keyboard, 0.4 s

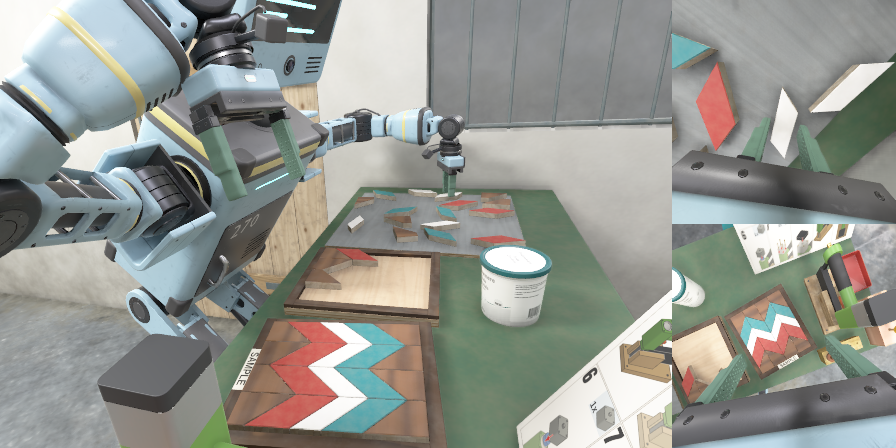R -87 113 453, 26 94 -21, -43 -8 -90, 110. L 343 404 1271, -1 100 1, -10 -1 100, 38. Base. Camera 444, -3 36 93, 100 7 0

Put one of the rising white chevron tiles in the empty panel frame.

L> f5
